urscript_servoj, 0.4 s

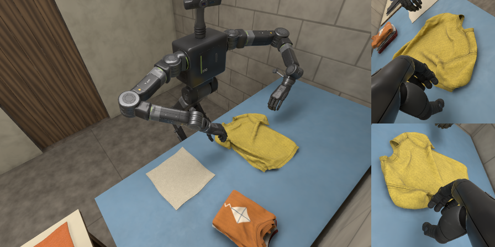R joints 76 74 -96 119 100 -40 -36, 354 -219 898, -1 5 -100, 35 94 5, 28, tips 15 26 124, 21 68 125, 4 69 125, -12 69 122, -27 72 109. L joints 78 64 -95 103 117 -53 -63, 395 219 896, -2 -5 -100, -5 100 -5, 28, tips 15 -25 124, 21 -69 125, 4 -69 126, -12 -70 121, -28 -71 109. Torso joints 323. Base. Camera 873 -732 1712, -61 39 -69, 61 79 -9
servoj([1.3349, 1.2890, -1.6767, 2.0764, 1.7529, -0.6972, -0.6250]) # right
rq_move(180) # right
set_thumb([0.015, 0.026, 0.124]) # right
set_index([0.021, 0.068, 0.125]) # right
set_middle([0.004, 0.069, 0.125]) # right
set_ring([-0.012, 0.069, 0.122]) # right
set_little([-0.027, 0.072, 0.109]) # right
servoj([1.3636, 1.1149, -1.6513, 1.7982, 2.0450, -0.9186, -1.1004]) # left
rq_move(180) # left
set_thumb([0.015, -0.025, 0.124]) # left
set_index([0.021, -0.069, 0.125]) # left
set_middle([0.004, -0.069, 0.126]) # left
set_ring([-0.012, -0.070, 0.121]) # left
set_little([-0.028, -0.071, 0.109]) # left
set_torso([0.323])
set_base([0.000, 0.000, 0.0000])

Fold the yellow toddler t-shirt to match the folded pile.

servoj([1.3087, 1.2348, -1.6829, 2.0833, 1.7397, -0.7030, -0.7000]) # right
rq_move(177) # right
set_thumb([0.015, 0.025, 0.124]) # right
set_middle([0.004, 0.069, 0.124]) # right
servoj([1.3312, 0.9872, -1.6226, 1.6938, 2.0791, -1.0447, -1.3132]) # left
rq_move(178) # left
set_middle([0.004, -0.069, 0.125]) # left
set_base([0.000, 0.000, -0.0002])
